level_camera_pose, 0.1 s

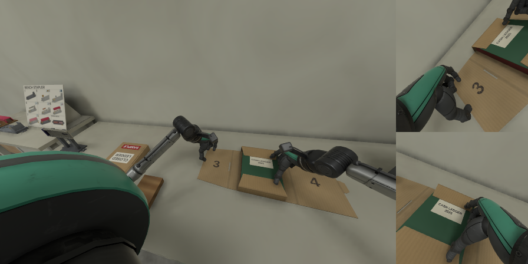R 262 452 341, -32 94 11, 30 -1 95, 80, tips 16 -19 119, 15 108 123, 6 43 75, -10 40 66, -22 40 60. L 12 436 420, 3 100 -9, -60 -5 -80, 41, tips 15 -9 117, 15 -86 118, 6 -44 75, -10 -40 66, -22 -39 60. Base. Camera 494, -5 59 81, 100 9 0
R565613335468594511530499595080t500500500i500500500m500500500r500500500l500500500 L503609355503600491440495420041t500500500i500500500m500500500r500500500l500500500 B500500500

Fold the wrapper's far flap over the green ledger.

R566613335468594511530499595078t499503501i499500500l501500500 L493612355499600495448495415041
